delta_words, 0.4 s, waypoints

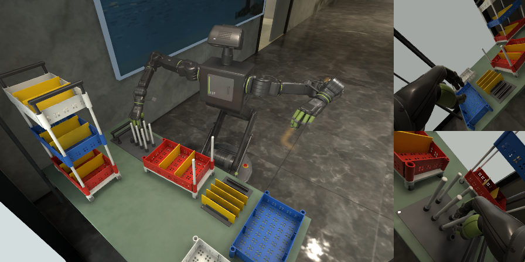R -392 875 1101, 0 100 0, -31 0 -95, 17, tips 15 31 125, 24 62 126, 7 63 125, -10 40 66, -22 39 59. L 421 600 734, -32 92 -23, 76 39 52, 16, tips 15 -31 124, 24 -62 125, 6 -62 125, -10 -40 66, -21 -39 59. Base. Camera 1002, -2 64 76, 100 2 0

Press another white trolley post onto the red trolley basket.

R down 3 close 14t500507500i500491500m500492500r500500500l500500500 L right 0 open 1t500501500i501499500r500500500l500500499 B500500500
